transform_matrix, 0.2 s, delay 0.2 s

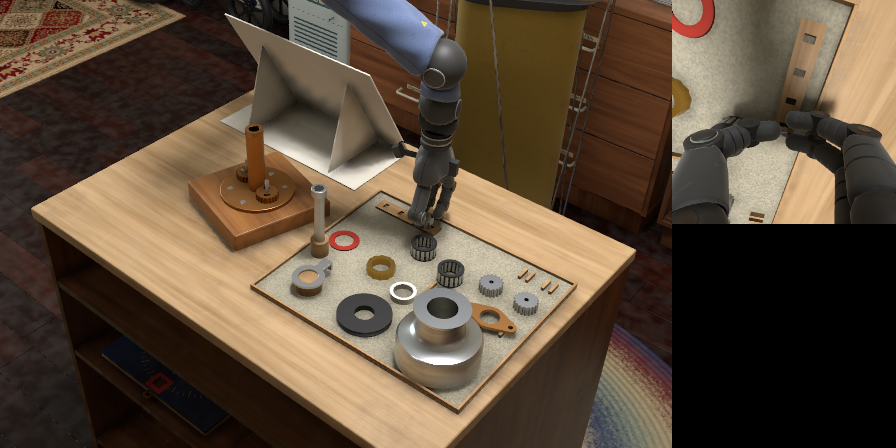R 635 -132 32, 2 -2 -100, -96 28 -2, 4, tips 0 -15 158, 15 11 159, -15 13 160. Base. Camera 2101 -9 1175, -77 -16 -62, -21 98 0
matrix: -0.282 -0.959 0.018 0.635 -0.959 0.282 -0.019 -0.132 0.013 -0.023 -1.000 0.032; gripper: 0.004; thumb: 0.000 -0.015 0.158; index: 0.015 0.011 0.159; middle: -0.015 0.013 0.160
base: 0.000 0.000 0.000

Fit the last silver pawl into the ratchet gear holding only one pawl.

matrix: -0.283 -0.959 0.018 0.635 -0.959 0.282 -0.018 -0.132 0.012 -0.023 -1.000 0.039; gripper: 0.001; thumb: 0.000 -0.014 0.157; index: 0.015 0.011 0.158; middle: -0.015 0.010 0.159
